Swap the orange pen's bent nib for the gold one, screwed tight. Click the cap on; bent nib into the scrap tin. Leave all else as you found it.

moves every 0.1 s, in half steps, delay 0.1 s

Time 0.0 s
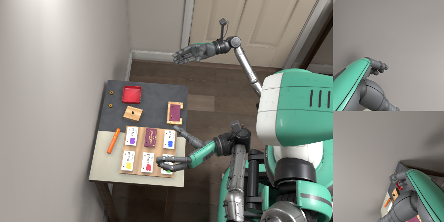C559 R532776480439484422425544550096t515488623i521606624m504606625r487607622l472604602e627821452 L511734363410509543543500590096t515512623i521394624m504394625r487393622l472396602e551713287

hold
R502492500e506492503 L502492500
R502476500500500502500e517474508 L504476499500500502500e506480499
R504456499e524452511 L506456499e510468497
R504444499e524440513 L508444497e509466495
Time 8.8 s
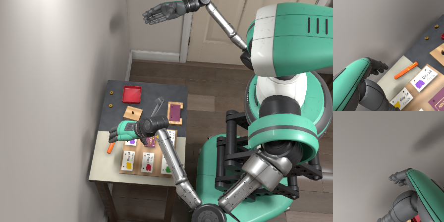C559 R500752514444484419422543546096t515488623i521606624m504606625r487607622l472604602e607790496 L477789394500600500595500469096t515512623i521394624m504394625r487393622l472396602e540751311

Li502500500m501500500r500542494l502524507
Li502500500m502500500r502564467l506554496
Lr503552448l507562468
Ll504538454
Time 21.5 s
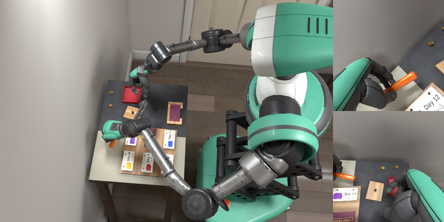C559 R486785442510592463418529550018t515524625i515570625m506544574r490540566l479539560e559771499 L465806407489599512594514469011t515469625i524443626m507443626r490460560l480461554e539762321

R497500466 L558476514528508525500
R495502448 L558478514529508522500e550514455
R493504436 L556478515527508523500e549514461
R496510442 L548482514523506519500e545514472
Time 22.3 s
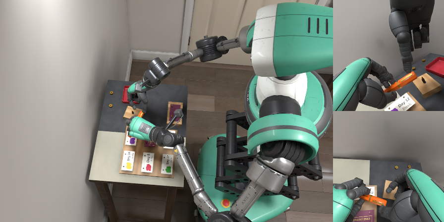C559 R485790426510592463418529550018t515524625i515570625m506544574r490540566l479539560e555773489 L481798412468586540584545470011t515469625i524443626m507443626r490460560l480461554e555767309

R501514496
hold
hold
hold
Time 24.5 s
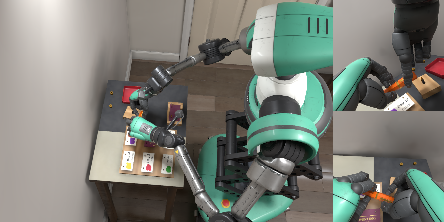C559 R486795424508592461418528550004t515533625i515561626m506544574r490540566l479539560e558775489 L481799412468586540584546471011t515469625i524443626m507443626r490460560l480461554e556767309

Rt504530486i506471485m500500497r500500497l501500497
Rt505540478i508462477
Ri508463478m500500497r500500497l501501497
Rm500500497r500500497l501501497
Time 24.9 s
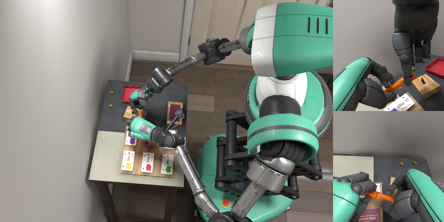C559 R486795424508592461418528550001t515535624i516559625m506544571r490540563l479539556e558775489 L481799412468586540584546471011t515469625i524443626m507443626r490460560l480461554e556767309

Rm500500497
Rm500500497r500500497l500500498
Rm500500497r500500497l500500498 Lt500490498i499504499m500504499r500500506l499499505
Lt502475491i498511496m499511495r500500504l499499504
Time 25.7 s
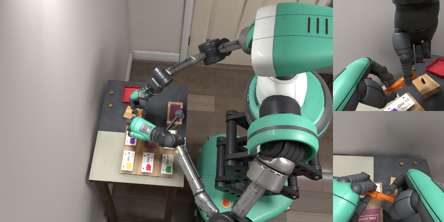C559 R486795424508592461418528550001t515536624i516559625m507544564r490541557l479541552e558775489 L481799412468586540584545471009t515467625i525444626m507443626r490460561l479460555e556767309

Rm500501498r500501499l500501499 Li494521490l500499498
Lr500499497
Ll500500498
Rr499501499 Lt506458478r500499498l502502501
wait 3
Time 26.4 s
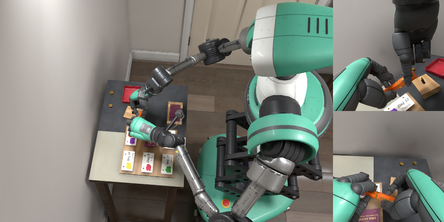C559 R486795424508592461418528550001t515536624i516559625m507545563r490542556l478542551e558775489 L481799412468586540584545471009t515467625i525443626m507443626r490458557l480462554e556767309

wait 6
R500498502
R503498506
R505498509
R506496511
R506496513
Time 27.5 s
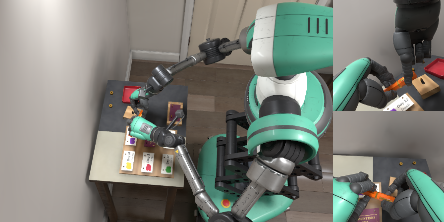C559 R486795425508591460418528549001t516536624i516559625m507545563r490542556l478542551e558776490 L481798413468585541584546471009t516467625i525443626m507443626r490458557l480462554e556768309

R508496515
R508496517
R507496519
R507496519
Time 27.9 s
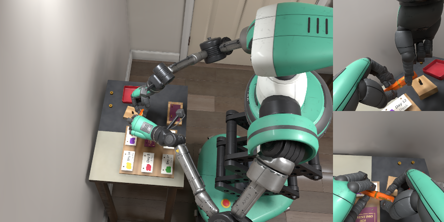C559 R488795428508592461418528550001t516536624i516559625m507545563r490542556l478542551e560776491 L481799413468586540584545471009t516467625i525443626m507443626r490458557l480462554e555768310

R506494515
hold
hold
hold
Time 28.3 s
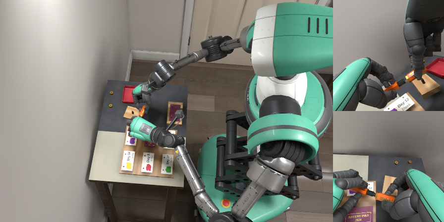C559 R488794429508592461418528550001t515536624i516559625m507545563r490542556l478542551e560776493 L481799412468586540584546471009t516467625i525443626m507443626r490458557l480462554e556767309

R505498505t504531485i506468483r500501500
R508496511t503524490i505475488
R513494520t503520493i504479491
R515494524t503517494i503482493
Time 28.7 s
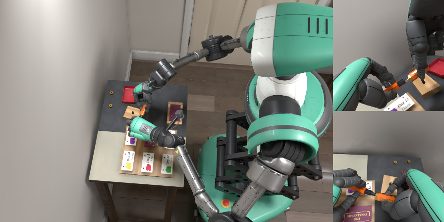C559 R490793431508592461418528550002t514535624i518559625m507545563r490543556l478542551e562776495 L481799412468586540584546471009t516467625i525443626m507443626r490458557l480462554e556767309

R513494522t503514495i501485494
R508494517t505512496
R505498509t506511497i499488496
Ri500489496
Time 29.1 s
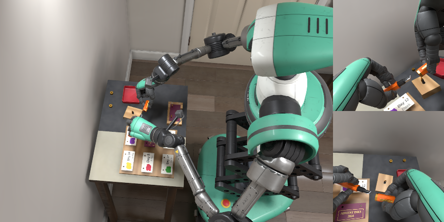C559 R492793435508592461418528550003t515534624i516559625m507545563r490543556l478542551e564776498 L481799412468586540584546471009t516467625i525443626m507443626r490458557l480462554e556767309

Rt503511497i501490497
Rt501511497
Rt500510497i502491497
R503498504 L502498502504500497500
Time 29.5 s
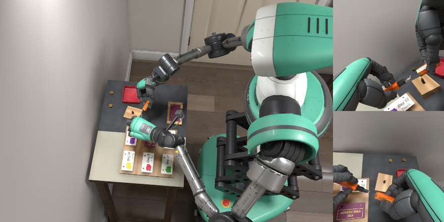C559 R492793435508592461418528549003t517534624i516560625m507545563r490543556l478542551e564776498 L481799412468586540584546471009t516467625i525443626m507443626r490458557l480462554e556767309

R505496507 L505496503509498493500
R508496515e506494517 L507494507516496486500
R511496521500502502500t500509497 L511492509524494481500
R513500524501510508500 L514492510529492478500
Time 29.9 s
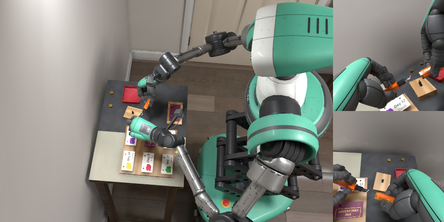C559 R493792438507592461418528550003t516534624i516560625m507545563r490543556l478542551e566775501 L482798414474583549589541478009t516467625i525443626m507443626r490458557l480462554e556768309

R516506526502516514500 L512492511529492478500
R516512526502522518500 L514492512529492478500
R516518526503528522500 L512492511529492478500
R516522526503530524500 L514494512531492476500
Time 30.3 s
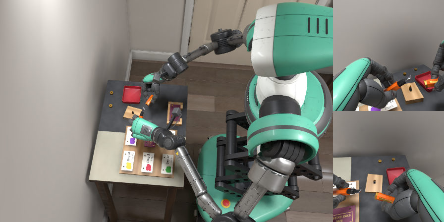C559 R496795444486592463425515565003t515534624i516560625m507545563r490543556l478542551e574777505 L486796417485573567596527492009t516467625i525443626m507443626r490458557l480462554e559770309

R515522524501530524500 L514494512531494476500
R513524522501528524500 L514492512531494478500
R513528522503526522500 L514492512529492478500e514510502
R510540517502520516500 L514494512529492478500
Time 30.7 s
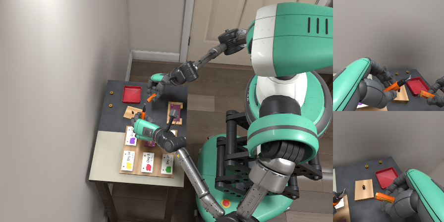C559 R497800449467589468437504577003t515534624i516560625m507545563r490543556l478542551e583780507 L489794420491560579599513501009t516467625i525443626m507443626r490458557l480462554e563773310

R508552511501514510500 L512494511528494480500
R505562505e520506501 L509496507520494483500
R502562502500502502500e514504502 L507496505513496488500
R500552500 L505498503507498495500
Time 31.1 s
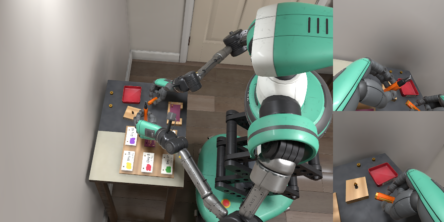C559 R498811450461587471442500581003t515534624i516560625m507545563r490543556l478542551e588781507 L491793422494548587600500506009t516467625i525443626m507443626r490458557l480462554e565775311

R500538500
R500522500
R500514500 L500500500
hold
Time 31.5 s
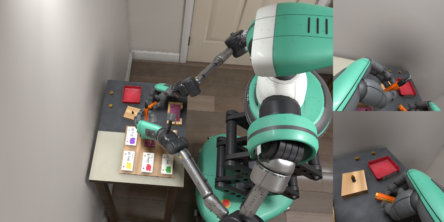C559 R498818450460587471442500581003t515534624i516560625m507545563r490543556l478542551e589782507 L491793422494547588600500507009t516467625i525443626m507443626r490458557l480462554e566776311

hold
Rt502509497i500491497
hold
hold
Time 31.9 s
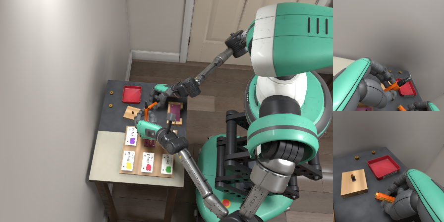C559 R498818450460587471442500581004t516534624i516560625m507545563r490543556l478542551e589782507 L491793422494547588600500507009t516467625i525443626m507443626r490458557l480462554e566776311

R502502500
R502506500
R500508500
R500508500
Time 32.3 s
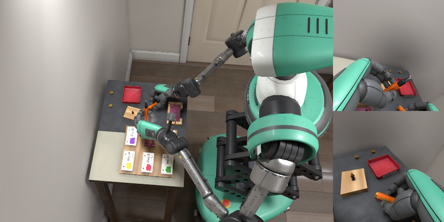C559 R498819450460587471442500581004t516534624i516559625m507545563r490543556l478542551e590783507 L491793422494547588600500507009t516467625i525443626m507443626r490458557l480462554e566776311

R500500500
hold
hold
hold
Rt500509498
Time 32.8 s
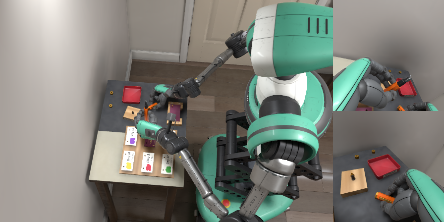C559 R498819450460587471442500581004t516533624i516559625m507545563r490543556l478542551e590783507 L491793422494547588600500507009t516467625i525443626m507443626r490458557l480462554e566776311

hold
hold
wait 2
R500498500
hold
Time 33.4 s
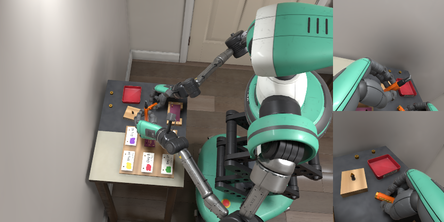C559 R498819450460587471442500581004t516533624i516559625m507545563r490543556l478542551e590783507 L491793422494547588600500507009t516467625i525443626m507443626r490458557l480462554e566776311

hold
Ri501492498
Rt500504499i500496499
Rt500499500i500500499
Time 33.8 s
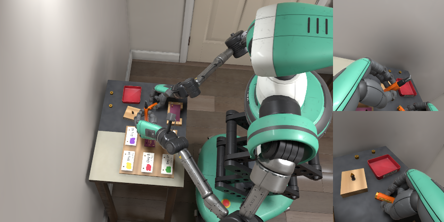C559 R498818450460587471442500581004t516534624i516560625m507545563r490543556l478542551e590783507 L491793422494547588600500507009t516467625i525443626m507443626r490458557l480462554e566776311

Ri500501500
Rt500498500i500501500
Rt501498500i500502500
Rt500496500i499503500
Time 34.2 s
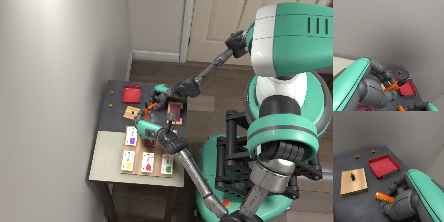C559 R498818450460587471442500581007t516531625i516562625m507545563r490543556l478542551e590783507 L491793422494547588600500507009t516467625i525443626m507443626r490458557l480462554e566776311

Rt500495500i500506500m500498503r500498503l500498504
Rm500499503r500497504l500499503
Ri500503500m500499507r500499505l501498506
Rm500500506r500499503l501499504
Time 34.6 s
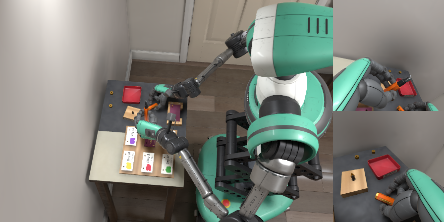C559 R498818450460587471442500581014t516526625i515567625m507544566r490541560l478540554e590783507 L491793422494547588600500507009t516467625i525443626m507443626r490458557l480462554e566776311

Rm500500504l500500503
Rm500500502r500500502l500500502
R500498500m499500502r500500502
R500494500r500500502l501500502
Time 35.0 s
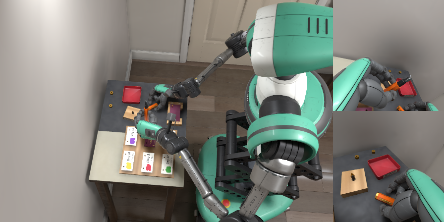C559 R498818450460587471442500581014t515526624i515567625m507543571r490540563l478539558e590783507 L491793422494547588600500507009t516467625i525443626m507443626r490458557l480462554e566776311

R500478500m500500502r500500502
R500462500m500500502r500500502
R500442500m500500502r500500502
R500428500
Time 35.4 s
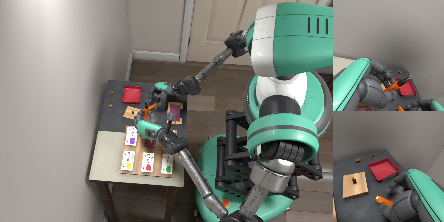C559 R498811450460587471442500581014t515526624i515568625m506543573r490540565l479540559e588782507 L491793422494547588600500507009t516467625i525443626m507443626r490458557l480462554e566776311

R500432500e478492503
R500448500e480492503
R500470500
hold
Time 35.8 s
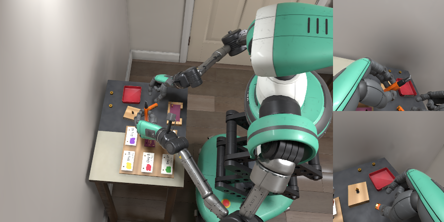C559 R498800450460587471442500581014t516526624i515568625m506543574r490540566l479540559e585781507 L491793422494547588600500507009t516467625i525443626m507443626r490458557l480462554e566776311

R500498500
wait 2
Rt499498501i499503501
Rt499488502i499514502
Rt499475501i499526501
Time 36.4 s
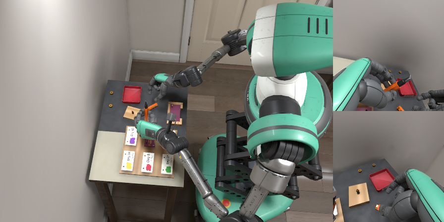C559 R498800450460587471442500581025t515519626i514576627m506543574r490540566l479540559e585781507 L491793422494547588600500507009t516467625i525443626m507443626r490458557l480462554e566776311

Rt500468498i500529498
Rt501473496i501524496
Rt501484497
hold
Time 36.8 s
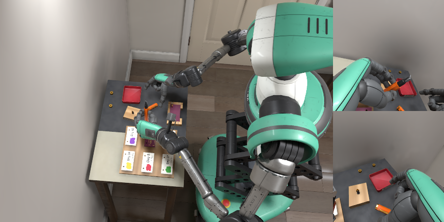C559 R498800450460587471442500581070t515489623i515605624m506543574r490540566l479540559e585781507 L491793422494547588600500507009t516467625i525443626m507443626r490458557l480462554e566776311

hold
hold
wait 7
R500496498500496500500t500502501i500491502
R500490498500490500500t500508502i500486502
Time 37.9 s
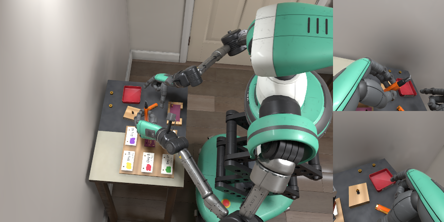C559 R498799450461587470440500580068t515489623i515601625m506543574r490540566l479540559e585781507 L491793422494547588600500507009t516467625i525443626m507443626r490458557l480462554e566776311

R498482498502484500500t500511501i500483496
R496474499502476500500t500513501i500488492
R496468499500468500500i500489485
R496464499500464498500i501489487
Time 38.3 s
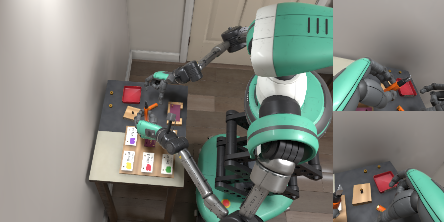C559 R497794450468588465426500567044t515503626i515581614m506543574r490540566l479540559e585777512 L491793422494547588600500507009t516467625i525443626m507443626r490458557l480462554e566776311

R495462497500462498500t499501497i501489491
R494462497500462500500t500505493i502490496
R495462497500462500500t500510486i501494499e497462535
R495462497500462500500t501512484i501495500
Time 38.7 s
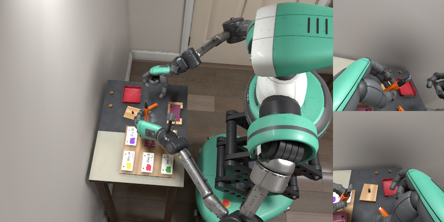C559 R497786448479588458410500544030t516512616i517570608m506543574r490540566l479540559e584770519 L491793422494547588600500507009t516467625i525443626m507443626r490458557l480462554e566776311

R494462497500462498500t501510488i500497500
R494462497500462498500t501509494
R494462497500464500500t501509498
R495462497500464500500t500504499i500499500
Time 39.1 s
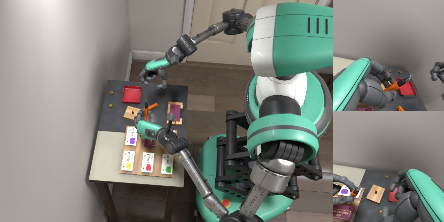C559 R496780447491589454402501522019t517522607i517568608m506543574r490540566l479540559e582764523 L491793422494547588600500507009t516467625i525443626m507443626r490458557l480462554e566776311

R493464495500466500500t500502500
R491466491498470500500t500503500
R490474485500480498500t500500499i500499500
R490480483500488498500t501503499i501496499m500500499r500500499l500500499
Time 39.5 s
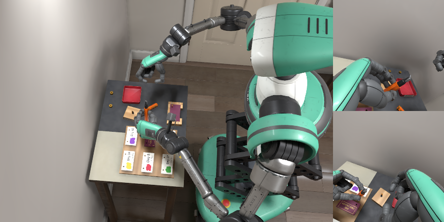C559 R495773446501589454400502501015t517525606i517567608m506543574r490540566l479540559e577761523 L491793422494547588600500507009t516467625i525443626m507443626r490458557l480462554e566776311

R489484479500494500500t501501500i500499500m500500501r500500501l500499500
R487486478t500502500i500498499m500501500r500500499
R487486476i499502500m500500501r500500501
R487490478500500500500
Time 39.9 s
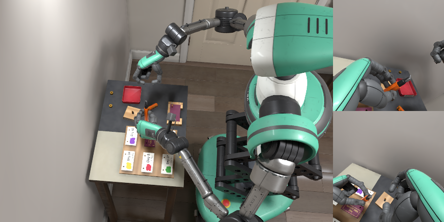C559 R492770440502589454400502498012t517527606i517566607m506544574r490540566l478539559e572762519 L491793422494547588600500507009t516467625i525443626m507443626r490458557l480462554e566776311

R491496477
R493502479
R496510482
R498520484
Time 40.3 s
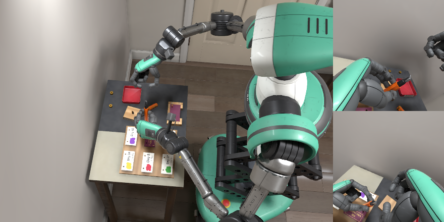C559 R491770437503589454400502498013t517527606i517567607m506543574r490540566l479539560e568763516 L491793422494547588600500507009t516467625i525443626m507443626r490458557l480462554e566776311

R500526486
R502526486
R502524486
R502520488
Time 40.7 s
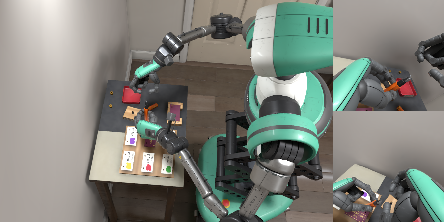C559 R491776434503589454400502498013t517527606i517567607m506543574r490540566l479539560e569765514 L491793422494547588600500507009t516467625i525443626m507443626r490458557l480462554e566776311

R501514492
R501510496
hold
hold
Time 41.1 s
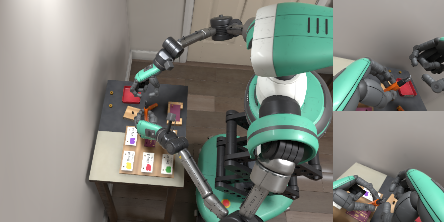C559 R491778432503589454400502498013t517527606i517567607m506543574r490540566l479539560e569767514 L491793422494547588600500507009t516467625i525443626m507443626r490458557l480462554e566776311

hold
R500506498
R499514494502502500500
R501524490502504500500
R502528488502504500500
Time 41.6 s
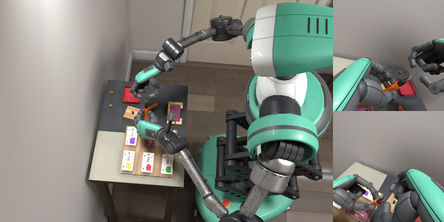C559 R491781431502589454400502499013t517527606i517567607m506543574r490540566l479539560e569768513 L491793422494547588600500507009t516467625i525443626m507443626r490458557l480462554e566776311

R501526490502504498500
R501520494e500502498
R499510496500502500500
R500502500
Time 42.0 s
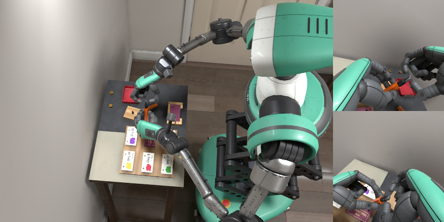C559 R491785430502589455400503501013t517527606i517567607m506543574r490540566l479539560e569769512 L491793422494547588600500507009t516467625i525443626m507443626r490458557l480462554e566776311

hold
hold
R500496500t500502500i500498500
R502496500502502502500t501504500i501495500
R502496500
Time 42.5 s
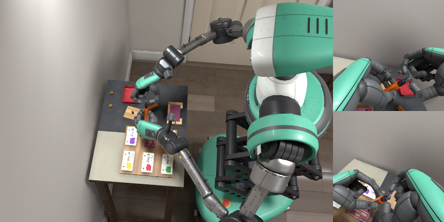C559 R491785430501589455400502502010t517529606i518565607m506543574r490540566l479539560e569769512 L491793422494547588600500507009t516467625i525443626m507443626r490458557l480462554e566776311

Rt500503500i500495500
R500498500t500502500i500495500
Ri500495500
Rt500502500i501495500
